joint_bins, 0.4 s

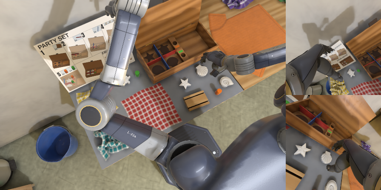R joints 60 90 -112 132 35 -69 89, 392 -186 114, 0 0 -100, 100 -4 0, 62, tips 15 9 124, 24 85 126, 7 86 125, -10 40 66, -22 39 59. L joints 29 104 -57 73 67 -98 39, 590 151 418, 0 0 -100, -100 0 0, 96, tips 15 12 123, 21 -106 124, 4 -106 125, -13 -107 122, -28 -104 102. Torso joints 554. Base. Camera 162 301 946, 29 -14 -95, -47 -88 -1

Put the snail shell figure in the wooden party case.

135 112 117 142 111 81 174 175 129 127 128 128 130 128 128 129 128 128 128 128 128 128 128 128 128 128 128 128 128 128 255 128 128 128 128 128 128 128 128 128 128 128 128 128 128 128 128 128 128 128
